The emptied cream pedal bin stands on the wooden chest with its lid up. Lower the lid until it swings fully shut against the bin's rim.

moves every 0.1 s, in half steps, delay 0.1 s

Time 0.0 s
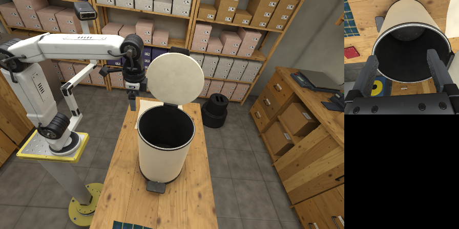C545 R478597359500600500503500600068

hold
R505490509503500496500
R514474522503500489500
R526456536504502482500
R535440549506502477500
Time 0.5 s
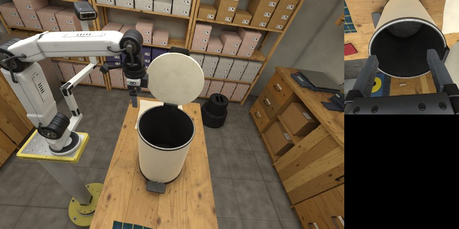C545 R481591363507600502503498600068

R539432556508502473500
R538430559509502470500
R539430561509502470500
R539430561509500470500
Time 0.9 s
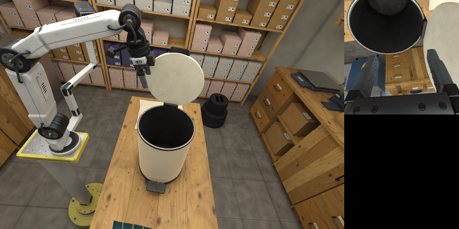C545 R489577375528596507504491600068

R539430561509500470500
R541430564509502470500
R543432568509502470500
R547438570509502470500
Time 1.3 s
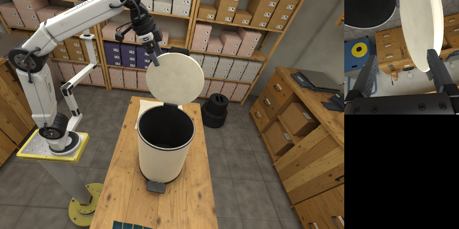C545 R497564387545588512502485599068

R542446561506502474500
R534458550505502479500
R521474530504500486500
R509490513
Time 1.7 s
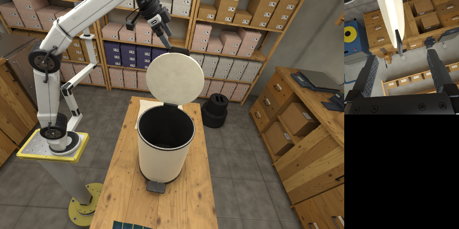C545 R505553399560578515500481598068

hold
R500500500
hold
R500500500500500500460
R508510498500500500460
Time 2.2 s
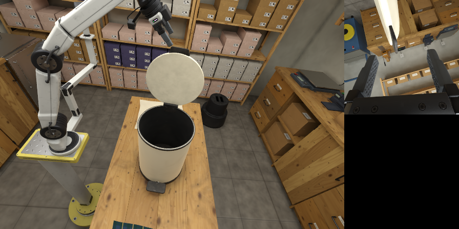C545 R505552400561578516500480598060

R521526498501500502460
R530536493501502506500
R532540487501502506500
R522530477504500507500
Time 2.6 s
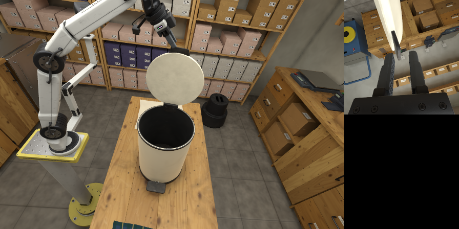C545 R511559398558580516502480598020

R507514462508500507500
R499508444514500509500
R493506429516500509500
R491510416519500510500
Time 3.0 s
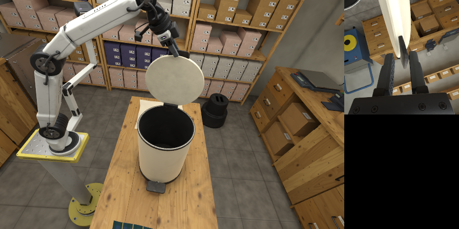C545 R511561389554581522502473596020

R489514408522500511500
R489522408526498511500
R488530411529496512500
R490538414531496511500
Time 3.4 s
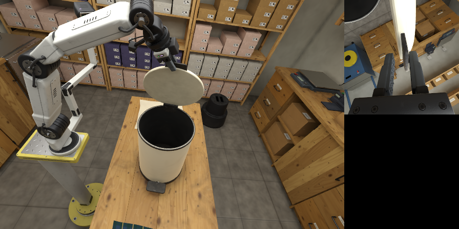C545 R509566368547579539504454589020

R491544416533496512500
R491550421537496510500
R492558425538496507500
R492564430537496505500
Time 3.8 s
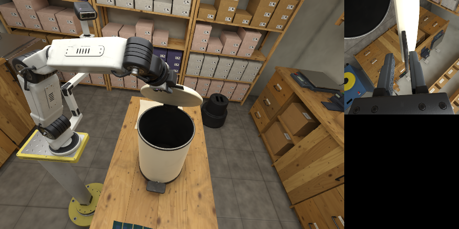C545 R507575353541571558506435576020

R492570434537496505500
R493576440537494505500
R495580444538494502500
R494586451537496501500
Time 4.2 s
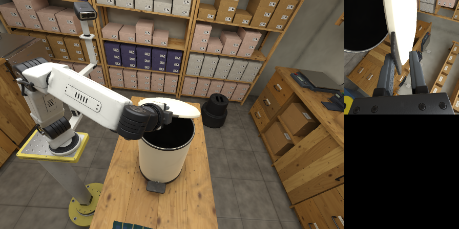C545 R505592338536551578505415553020

R496590459535498502500
R496588468532498501500
R498582476530498500500
R498572483527498499500
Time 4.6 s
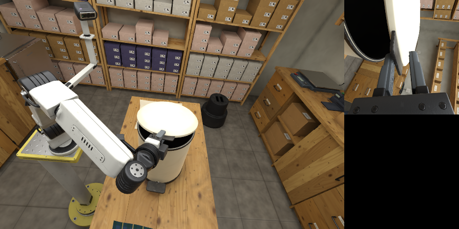C545 R504609331535533588505406533020

R499558489522500499500
R499544494517500498500
R498530496512500498500
R499520498509500500500
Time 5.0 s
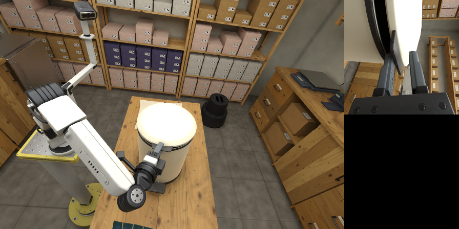C545 R504621329534517592503402517020

R500512500507500501500
R500508500504500500500
R500506500504500500500
R500506500
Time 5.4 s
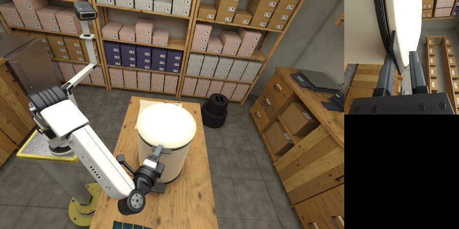C545 R504623329535513593503401513020

R500508500502500499500
R500508500502500499500
R500508500
R500504500503500501500
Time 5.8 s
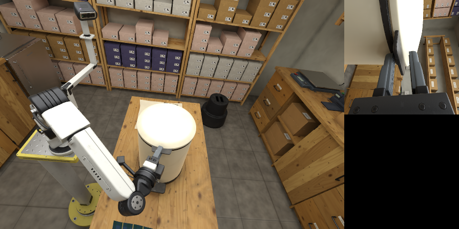C545 R504624329535512593503401512020

hold
hold
R491500482500502500540
R482502462500504500540
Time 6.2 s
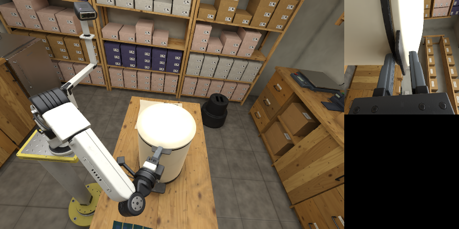C545 R503625327535511593503401511020

R475502450500504500540
R469502446500504500527
R467504447
R470504453502502499500
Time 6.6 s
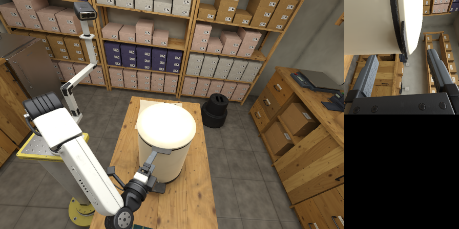C545 R497625316538511592504401510068

R479502470
hold
hold
hold
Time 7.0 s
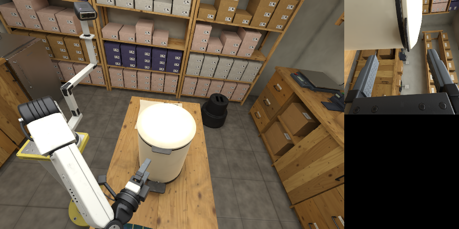C545 R494625313538510592503401510068

hold
hold
hold
hold
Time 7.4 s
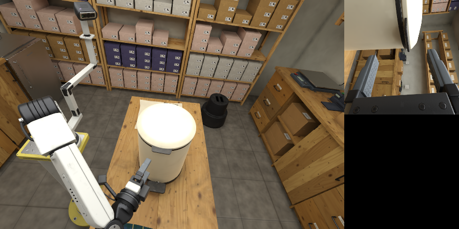C545 R494625313538510592503401510068

hold
hold
hold
hold
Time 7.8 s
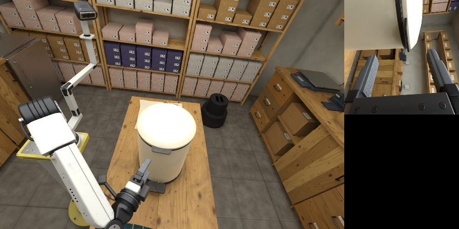C545 R494625313538510592503401510068

done
